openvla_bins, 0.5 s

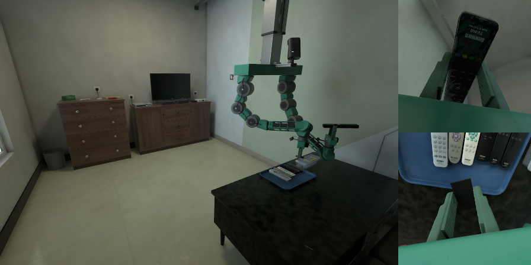R 776 189 1389, 0 95 30, 60 -24 76, 30. L 992 -54 1320, 0 -95 -31, -33 29 -90, 43. Base. Camera 1279, 0 -95 -31

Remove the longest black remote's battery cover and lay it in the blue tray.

134 217 144 128 128 128 59 128 128 128 128 128 128 48 128 128 128
